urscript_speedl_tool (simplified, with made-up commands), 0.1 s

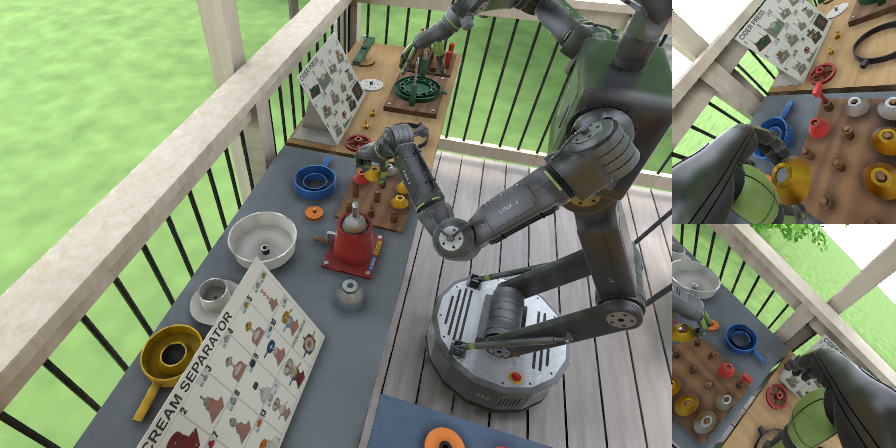R 254 573 1179, 1 100 -1, -99 1 14, 96, tips 15 -12 123, 21 106 124, 4 106 125, -13 107 122, -28 104 102. L 105 787 964, 0 100 2, 52 2 -85, 55, tips 15 -11 125, 24 -82 125, 6 -81 125, -10 -41 65, -21 -39 58. Base. Camera 964, -1 72 69, 100 1 0

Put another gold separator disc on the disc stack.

right: speedl(in_tool([0.000, 0.000, 0.000, 0.00, 0.00, 0.00]), a=5)
right: rq_move(0)
right: set_thumb([0.000, 0.000, 0.000])
right: set_index([0.000, 0.000, 0.000])
right: set_middle([0.000, 0.000, 0.000])
right: set_ring([0.000, 0.000, 0.000])
right: set_little([0.000, 0.000, 0.000])
left: speedl(in_tool([-0.213, 0.143, -0.138, 0.02, 0.02, -0.31]), a=5)
left: rq_move(112)
left: set_thumb([0.000, 0.000, 0.000])
left: set_index([0.000, 0.000, 0.000])
left: set_middle([0.000, 0.000, 0.000])
left: set_ring([0.000, 0.000, 0.000])
left: set_little([0.000, 0.000, 0.000])
set_base([0.000, 0.000, 0.00])
